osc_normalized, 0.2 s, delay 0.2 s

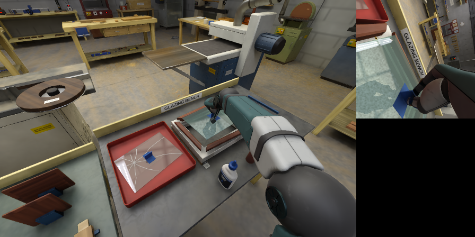R 436 624 139, 45 1 -89, -1 100 0, 0, tips 15 40 124, 17 51 125, 6 45 63. Base. Head 59 43. Camera -16 245 622, 38 62 -68, 85 -52 0

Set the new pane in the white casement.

[0.000, -0.012, -0.098, 0.036, -0.012, -0.008, 1.00, 0.000, 0.000, 0.000, 0.000, 0.000, 0.000, 0.000, 0.000, 0.000, 0.002, 0.000, 0.001, 0.000, 0.000]
